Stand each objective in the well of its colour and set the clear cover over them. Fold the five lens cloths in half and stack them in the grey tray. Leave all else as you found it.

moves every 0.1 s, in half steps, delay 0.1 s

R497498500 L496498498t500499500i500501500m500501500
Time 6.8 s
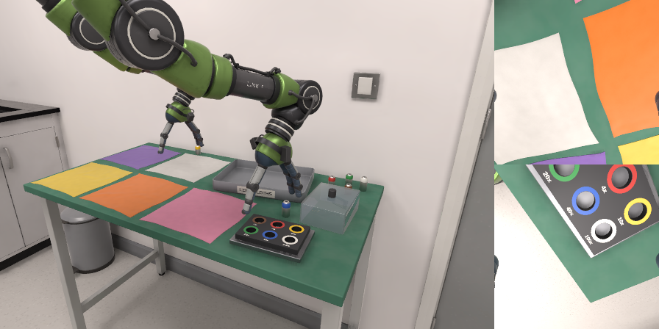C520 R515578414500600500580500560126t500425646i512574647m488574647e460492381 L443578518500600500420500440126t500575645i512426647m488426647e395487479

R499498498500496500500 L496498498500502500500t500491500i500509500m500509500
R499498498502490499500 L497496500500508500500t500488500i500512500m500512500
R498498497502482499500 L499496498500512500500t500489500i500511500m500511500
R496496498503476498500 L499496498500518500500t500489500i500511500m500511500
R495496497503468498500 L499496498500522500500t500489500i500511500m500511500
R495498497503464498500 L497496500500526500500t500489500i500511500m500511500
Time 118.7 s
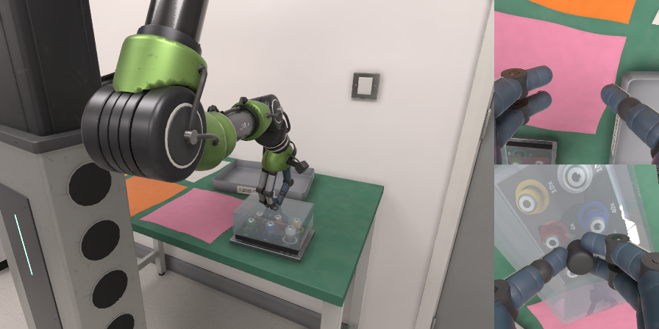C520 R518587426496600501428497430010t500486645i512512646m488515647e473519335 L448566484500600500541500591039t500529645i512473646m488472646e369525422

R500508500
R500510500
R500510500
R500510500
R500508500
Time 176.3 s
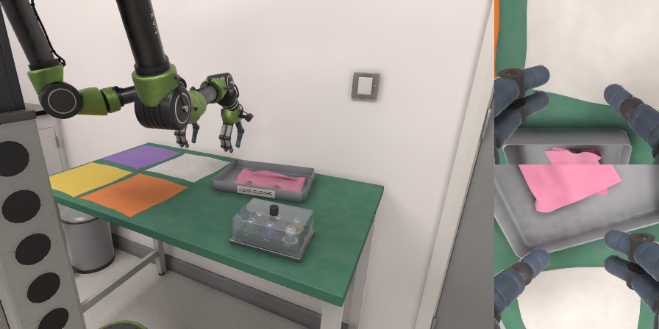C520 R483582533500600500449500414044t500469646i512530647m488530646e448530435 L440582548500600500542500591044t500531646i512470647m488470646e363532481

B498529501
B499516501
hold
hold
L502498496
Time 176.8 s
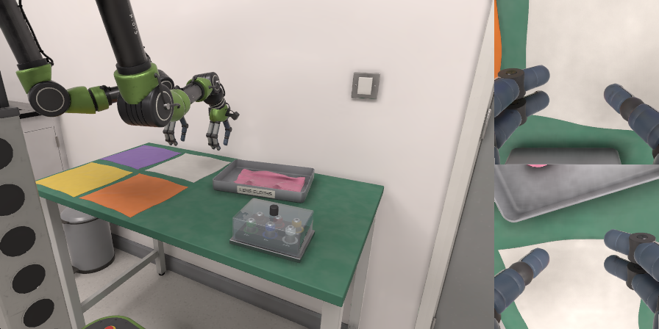C520 R476582537500600500449500414044t500469646i512530647m488530646e441530439 L433582552500600500542500591044t500531646i512470647m488470646e356532485

hold
hold
hold
hold
hold
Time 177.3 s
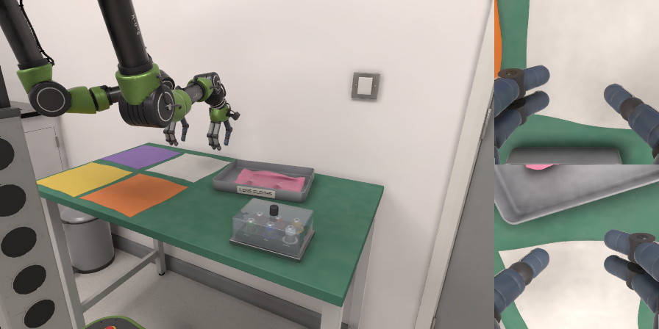C520 R476582537500600500449500414044t500469646i512530647m488530646e441530439 L433582552500600500542500591044t500531646i512470647m488470646e355532485

hold
R489502486t500504500i500496500m500497500 L490502487t500496500i500503500m500503500
R476506473t500504499i500497499 L477506477500502500500t500496499i500502500m500502500
R459510458t500511497i500491498m500492498 L462512464t500490498i500507499m500507499
R449514448t500503500i500497500m500498500 L453514456500504500500t500498500i500501500m500501500
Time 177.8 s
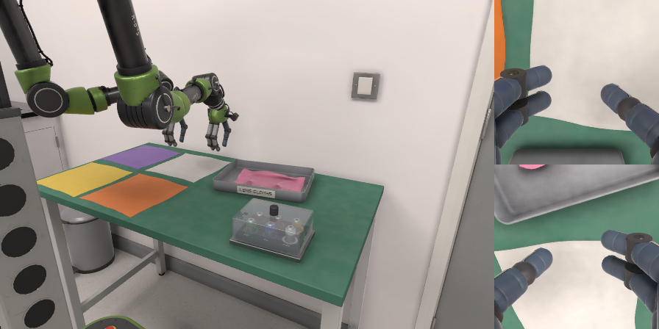C520 R474583533500600500449500414035t500474645i512526646m488526646e440531435 L430583549500600500542500591036t500526645i512473646m488473646e352532483

R438518437t500508498i500494499m500494499 L442518446t500492498i500506499m500506499
R430522427t500496501i500502501m500502501 L435520439500504500500t500503501i500499501m500499501
R424524420t500496501 L429524432500504500500
R421524415 L423526428500506500500
R417526413 L420528423500506500500i500499500
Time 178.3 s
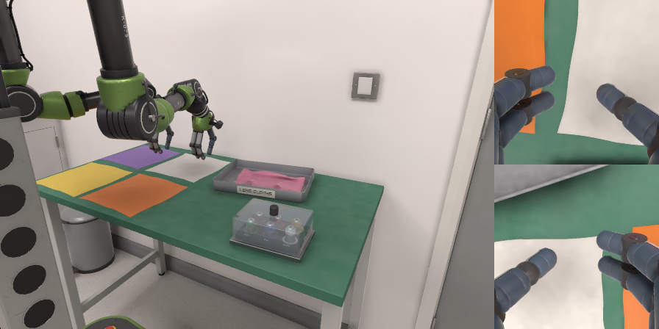C520 R459588519500600500449500414034t500474645i512525647m488526646e434533418 L417588536500600500545500589035t500526645i512474647m488474647e337533472

R415526411 L418528425500506500500
R415526411 L420526423
R417526413 L421526425500504500500
R422526416 L424524430500506500500
R424524420 L428524434
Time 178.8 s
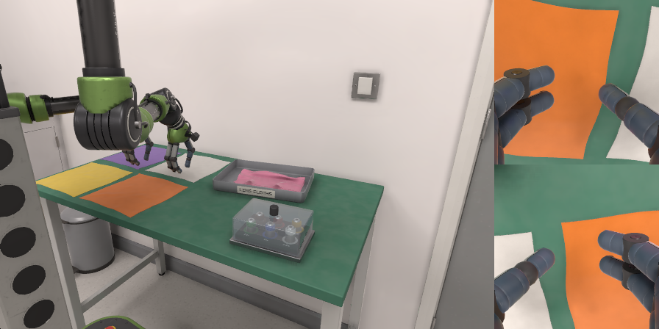C520 R442593501501600500449501414035t500473645i512525647m488526646e434532399 L400593521500600500548500587036t500527646i512474647m488474647e318529461

R431524425 L436524441500504500500
R437524433 L445528446500504500500
R450532445 L455536456
R459540458 L467542468
R475548474 L480546480
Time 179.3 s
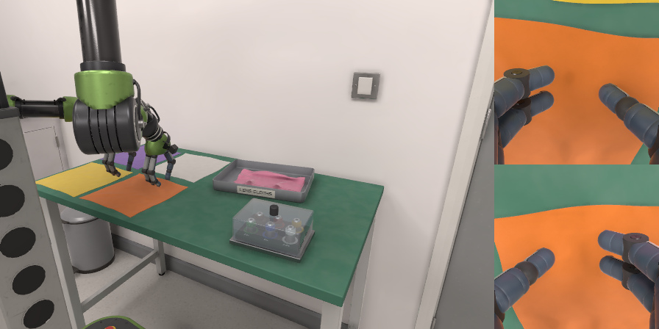C520 R429599487501600500449501414035t500473645i512525647m488526646e439530389 L389600510500600501551499586036t500527646i512474647m488474647e305524457

R486548485 L490544490
R495544494 L495540497
R498536497 L499534498
R499528498 L500526500
R499522498 L500520500
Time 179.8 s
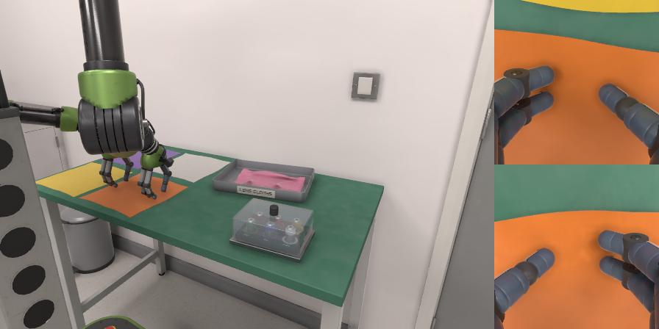C520 R427608485500600500449500414035t500473645i512525647m488526646e440530390 L388608509500600500551500586036t500527646i512474647m488474647e306524458

R500516500 L500514500
R500512500 L499512498
hold
hold
L500506500
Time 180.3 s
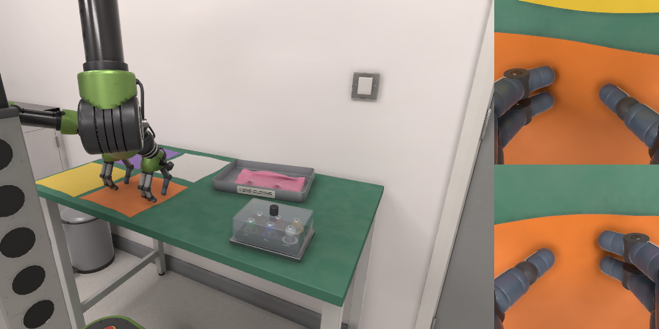C520 R427610485500600500449500414035t500473645i512525646m488526646e440530391 L388610509500600500551500586036t500527645i512474646m488474646e306524458

hold
Ri500501501
hold
Rt500502500i500499500m500499500 Lt500497499i500501500m500501500
Rt500506499i500496500m500496500 Lt500492498i500505499m500505499
Rt500502500i500499500m500499500 Lt500488497i500509498m500509498
Rt500506498i500495499m500495499 Lt500489497i500509498m500509498
Rt500510497i500491498m500491498 Lt500489496i500512497m500512497
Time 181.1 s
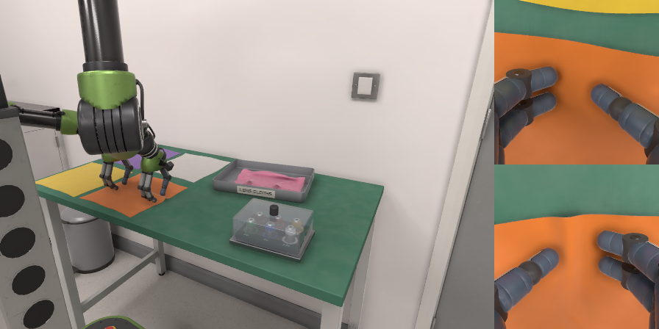C520 R427610485500600500449500414030t500477645i512524646m488525646e440530391 L387610509500600500551500586020t500517643i512478645m488480645e306524458

Rt500512496i500489498m500489498 Lt500507503i500499502m500497502
Ri500489498
Rt500503500i500491499 Li500494503
Rt500497502i500495500m500500501 Lt500506502i500494502m500494502
Rt500496503i500499501 Lt500506502i500494502m500494502
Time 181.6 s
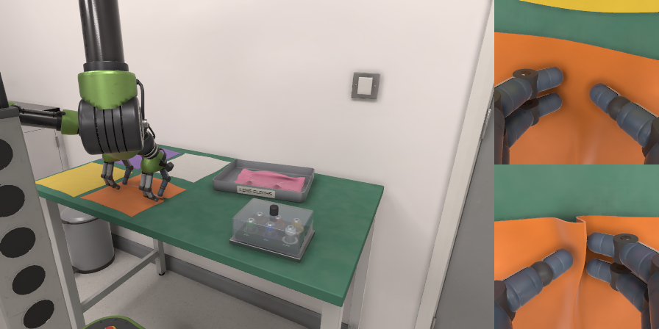C520 R427610485500600500449500414011t500487642i512517645m488515644e440530391 L388610509500600500551499586022t500520645i512481646m488481646e306525458

Rt500496502m500502501 Lt500506501i500493502m500493502
R500500500m500502501 L500500500t500507501i500493502
Li500493502m500493502
Rm500501501 Lt500502501i500493502
Lt500499500m500494501
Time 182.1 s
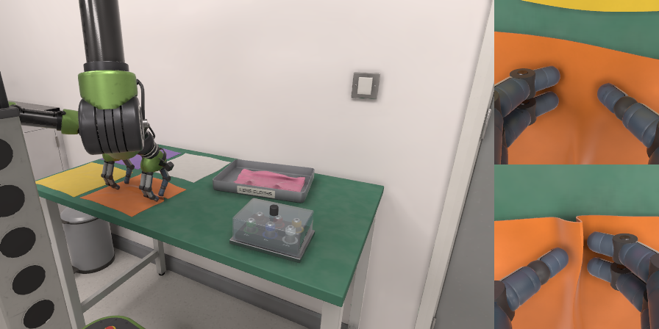C520 R427610486500600500449500414015t500484644i512517645m488516645e440530391 L388610510500600500551499586031t500526646i512478647m488477647e307525458

Lt500498500
Lt500496499i500498500m500499500
R500504500t500499501 L498506497t500495498i500503499m500504499
R500506500t500497501i500501501m500502501 L499510498t500491497i500508498m500509498
Rt500500501i500500501m500500501 L499510498t500486495i500513496m500513496
Rt500503500i500498500m500498500 Lt500502501i500501500m500499500
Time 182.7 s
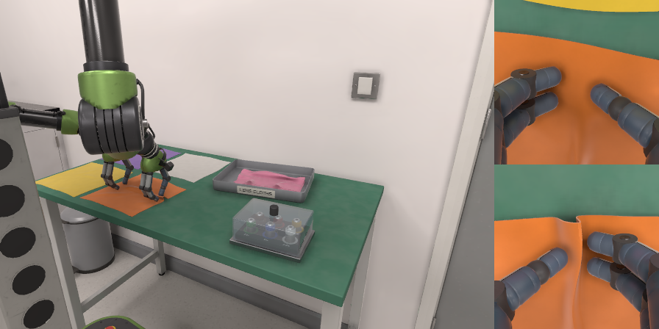C520 R427610485500600500449500414015t500484644i512517646m488515646e440530391 L388610509500600500551500586017t500515643i512482645m488480645e307525458

Rt500503499 Lt500501501i500501500m500503500
Rt500503499i500498500m500498500 Lt500505503i500497502m500496502
Rt500504499i500496500m500497500 Lt500499500i500501500m500502500
Ri500496499m500496499 Lt500490496i500508498m500509498
Lt500484493i500514495m500514496
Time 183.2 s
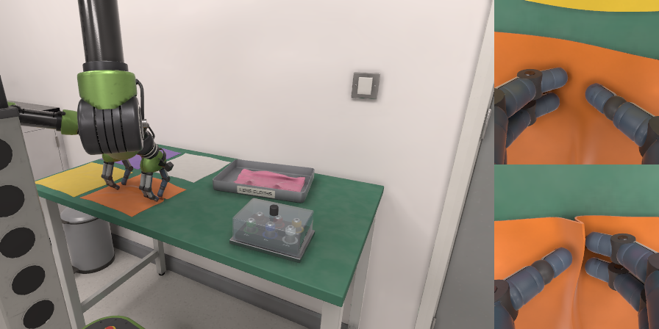C520 R427610485500600500449500414008t500489643i512515645m488513645e440530391 L388610509500600500551500586014t500514643i512485645m488480645e307525458

Rt500502499i500496499 Lt500485493m500515496
Rt500505498i500494499m500494499 Lt500490496i500510497m500514497
Ri500493499 Lt500514507i500490504m500495504
Rm500495499 Li500489505m500491506
Rt500501500 Li500488505m500489506
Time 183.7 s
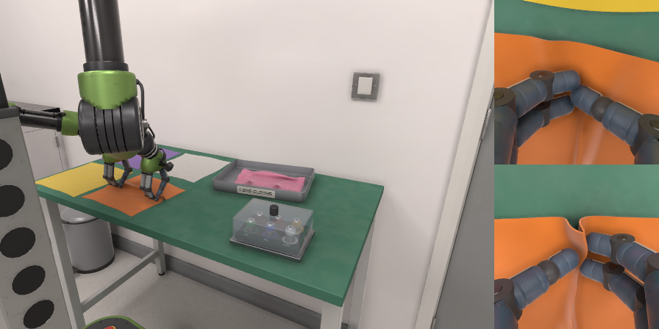C520 R427610485500600500449500414001t500493642i512515645m488508644e440530391 L388610509500600501551499586002t500510643i512491644m488490644e307525458

Lt500505503i500493504m500493504
Rt500504499i500491498m500496499 Lt500501501i500498501m500497501
Lt500497499i500502500m500501500
Lt500496499
Rt500504499i500491498m500495499 Li500502500
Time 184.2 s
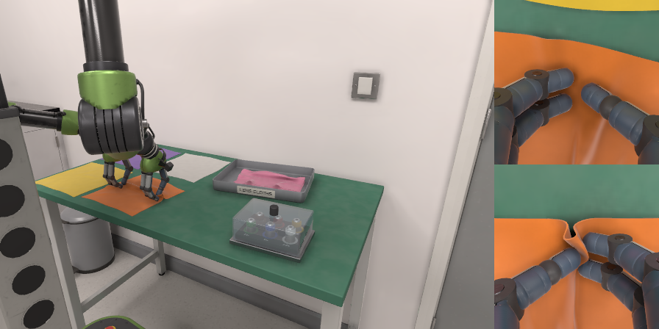C520 R427610485500600500449500414000t500495642i512513645m488508645e440530391 L388610509500600501551499586004t500511644i512490645m488490645e307525458

Rt500506497i500489497m500493497 Lt500493498i500505499m500504499
Rt500508496i500489496m500491496 Lt500491497i500507498m500506498
Rt500515492i500486494m500485494 Lt500489495i500510497m500509497
Rt500515491i500486494m500485493
Rt500515491i500486494 Lt500496498i500506498m500506498
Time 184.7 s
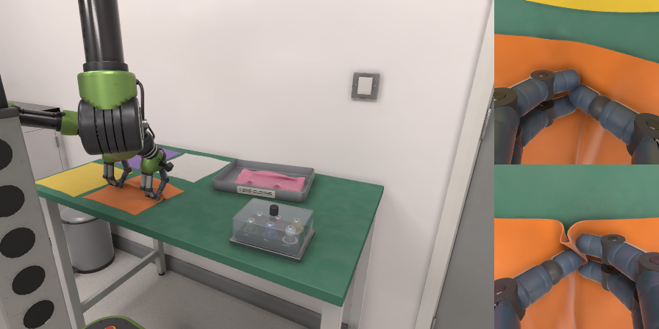C520 R427610485500600500449500414000t500496642i512508644m488508645e440530391 L388610509500600500551500586000t500502641i512495644m488495644e307525458

Lt500505505i500499503m500494503
Li500495503
Lt500502503
Rm500485493 Lt500499502
hold
Lt500498501
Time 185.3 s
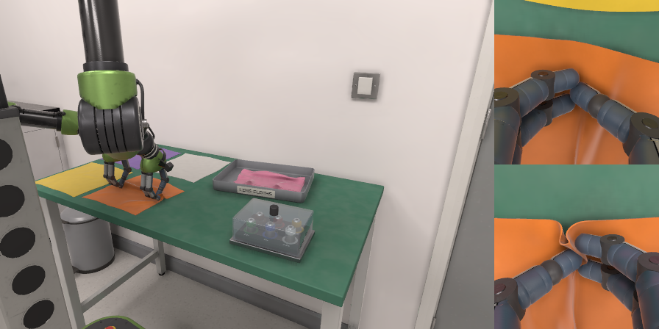C520 R427610485500600500449500414000t500496642i512507644m488508644e440530391 L388610509500600501551499586000t500503644i512493646m488492645e307525458

Lt500496498i500504499m500504499
Lt500487492i500512495m500512495
Lt500480486i500519491m500518491
Lm500517492
Lt500483489
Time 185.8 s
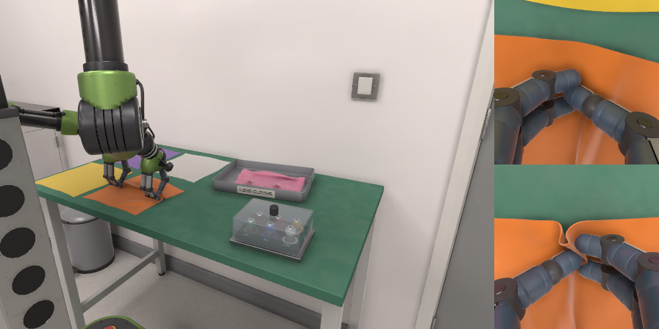C520 R427610485500600500449500414000t500496642i512507644m488507644e440530391 L388610509500600500551500586000t500498641i512495645m488495644e307525458

Lt500484490i500516493
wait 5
R503500500 L500498503
R503498500 L501490502t500485490i500515493m500514493
R501494502 L502486503t500496496i500506497m500505497
R501492502 L503484500498500501500t500517503i500487501m500488502
R498490501 L503490500t500532504i500481502m500476503
R499490498 L502494499i500476502m500477502
